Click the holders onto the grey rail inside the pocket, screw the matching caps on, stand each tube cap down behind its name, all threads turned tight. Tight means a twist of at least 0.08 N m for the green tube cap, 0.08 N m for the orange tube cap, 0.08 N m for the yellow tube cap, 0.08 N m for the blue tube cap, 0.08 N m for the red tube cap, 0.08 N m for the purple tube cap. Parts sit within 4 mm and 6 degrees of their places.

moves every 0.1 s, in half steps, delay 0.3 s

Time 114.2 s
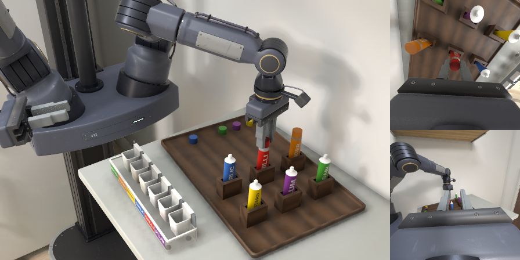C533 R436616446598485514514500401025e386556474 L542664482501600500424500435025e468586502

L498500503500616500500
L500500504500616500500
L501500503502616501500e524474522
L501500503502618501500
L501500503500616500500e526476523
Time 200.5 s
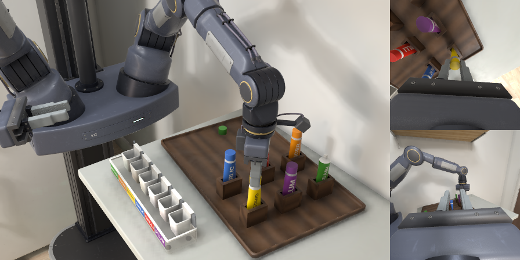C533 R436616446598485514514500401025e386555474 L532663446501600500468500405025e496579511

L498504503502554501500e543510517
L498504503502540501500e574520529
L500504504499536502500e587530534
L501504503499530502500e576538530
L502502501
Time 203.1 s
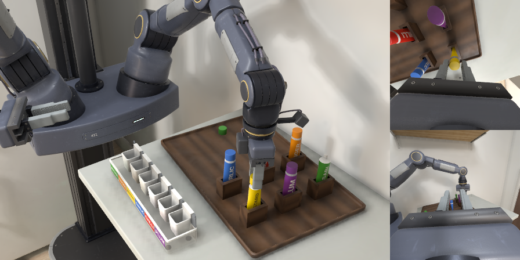C533 R436616446598485514514500401025e386555474 L532664446500600500527500404032e511581518

L498498503500386500500
L499498502500384500500
L499500502500384500500
L501500503500384500500
L501498503500384500500
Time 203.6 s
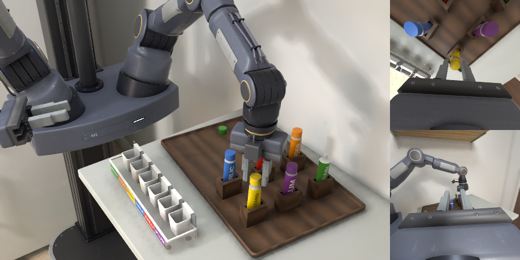C533 R436616446598485514514500401025e386555474 L532664446500600500594500466032e507579516

L501498503500384500500
L499498502500384500500
L499498502500384500500
L501498503500386500500
L500500504500386500500
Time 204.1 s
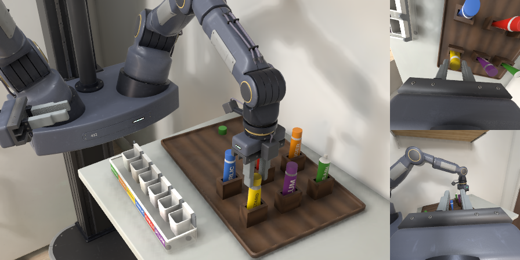C533 R436616446598485514514500401025e386555474 L532664446500600500574500567032e501578514

L500500504500384500500
L499498502500384500500
L501498503500384500500
L501498503500382500500
L501498503500382500500
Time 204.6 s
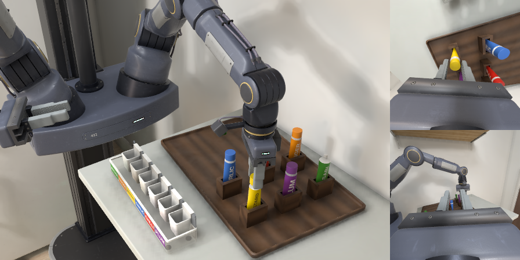C533 R436616446598485514514500401025e386555474 L532664446500600500478500598032e495579511

L499498502500386500500
L499498502500384500500
L501500503500386500500
L501498503498392499500
L501498503498424499500
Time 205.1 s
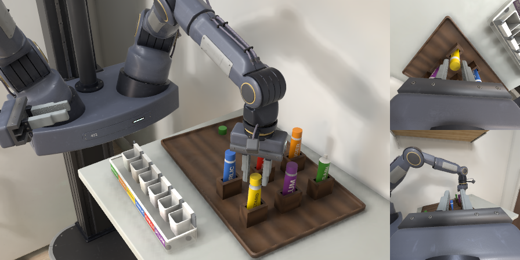C533 R436616446598485514514500401025e386555474 L532664446500600500402500517032e489581507

L501500503500450500500
L501500503500460500500e487514490
L500500504500462500500e465530476
L498498503500476500500e463532475
hold
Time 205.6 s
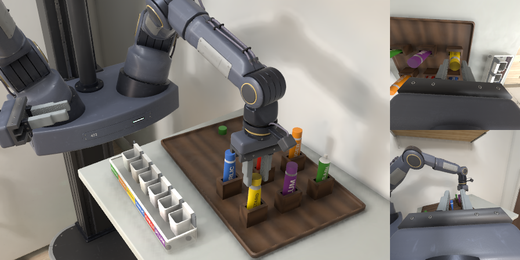C533 R436616446598485514514500401025e386555474 L532664446500600500411500455032e486582506

hold
L502498504500500500500
hold
L501498503500500500490
hold
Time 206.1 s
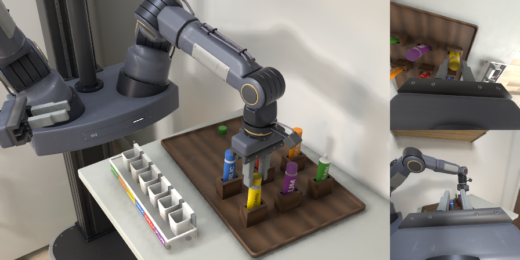C533 R436616446598485514514500401025e386555474 L531664446500600500418500443032e480587502

hold
hold
L501500503500502500500
L501500503500528500500
L501500503500562500500
L501500503500590500500
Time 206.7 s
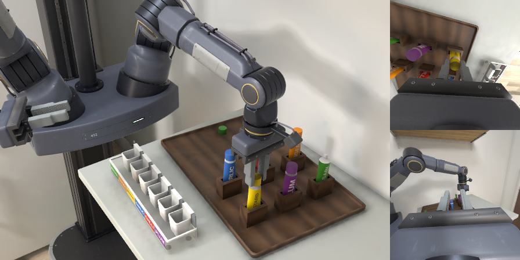C533 R436616446598485514514500401025e386556474 L532664446500600500418500443025e480587502

L501500503500608500500
L500500504500614500500
L500500504500618500500
L501500503500618500500e516492508
L501500503499620502500
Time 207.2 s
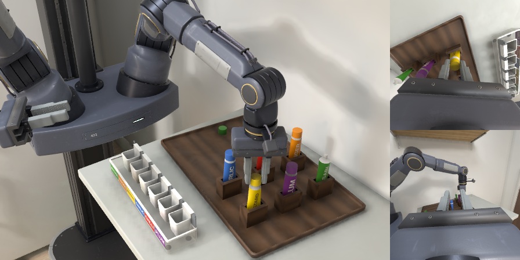C533 R436616446598485514514500401025e386556474 L532664446500600500402500520025e484584505

L501500503499618502500
L501500503500618500500
L501500503500618500500
L501500503500618500500
L501500503499618502500e517498510
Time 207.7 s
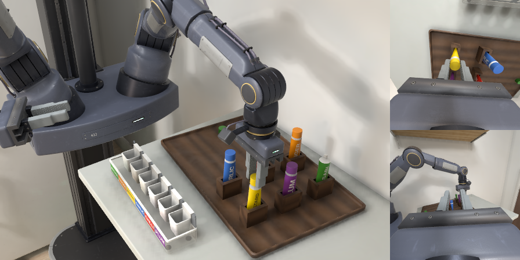C533 R436616446598485514514500401025e386555474 L532664446500600500462500592025e488581507

L500500504499618502500
L501500503500616500500
L499500502500618500500
L499500502500620500500
L501500503499616502500
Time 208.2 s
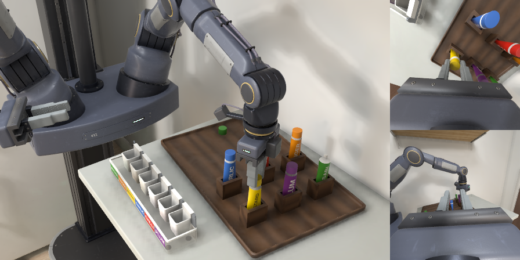C533 R436616446598485514514500401025e386556474 L532664446500600500563500578025e493580510

L501500503499618502500
L501500503500618500500
L499500502500616500500
L499500502499618502500
L499500502499616502500
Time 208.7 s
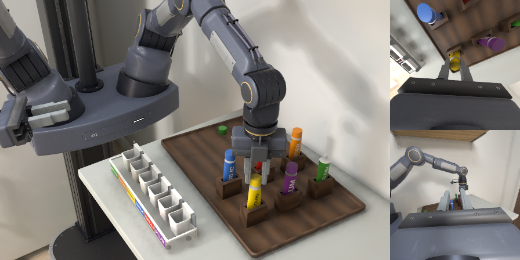C533 R436616446598485514514500401025e386556474 L532664446500600500598500481025e500579513

L499500502500616500500e516506505
L499500502498618499500
L499500502500618500500
L501500503500616500500
L501500503499620502500
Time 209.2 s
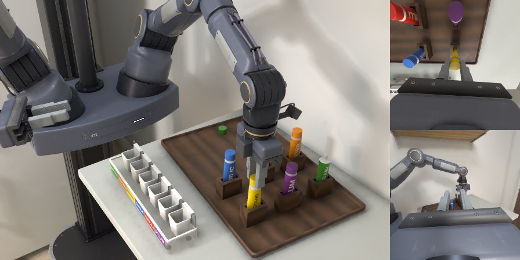C533 R436616446598485514514500401025e386556474 L532664446500600501529500404025e506579516

L501500503499618502500
L499500502500616500500
L499500502500588500500
L499500502499556502500
L499500502497536501500
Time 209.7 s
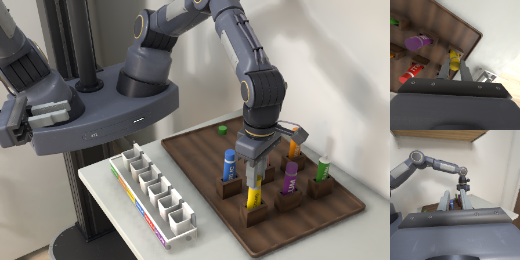C533 R436616446598485514514500401025e386556474 L532664446500600500430500429025e512581518

L498500503500530500500e524516507
L495502504500530500500e554540514
L501500503500524500500e560548520
L502500501499512502500
L502500501
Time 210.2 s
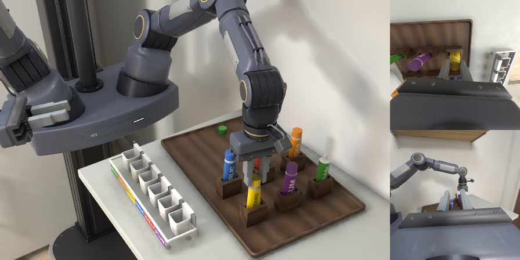C533 R436616446598485514514500401025e386555474 L531664446500600501405500469025e516583520

hold
hold
L498500503498500499507
hold
L499500502500500500500
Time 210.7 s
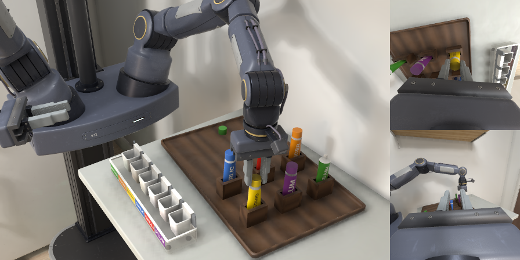C533 R436616446598485514514500401025e386555474 L532664446500600500403500477025e524589522

hold
L501498503500484500500
L501496503500452500500
L499496502500420500500
L499498502500398500500
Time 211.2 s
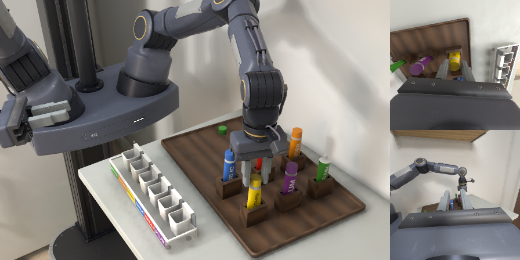C533 R436616446598485514514500401025e386555474 L532665446500600500403500476032e524589522

L501498503500388500500
L501498503500382500500
L499498502500384500500
L499498502500384500500
L499498502500380500500
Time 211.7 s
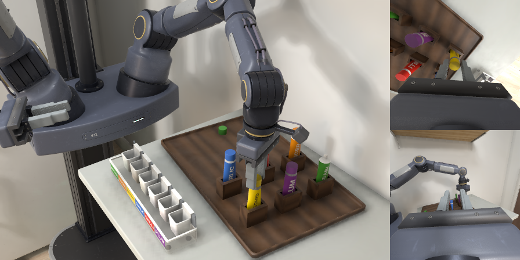C533 R436616446598485514514500401025e386555474 L532664446500600500453500412032e521586522

L500500504500382500500
L500500504501382498500
L501498503501384498500e486498492
L499498502500384500500
L501498503500384500500
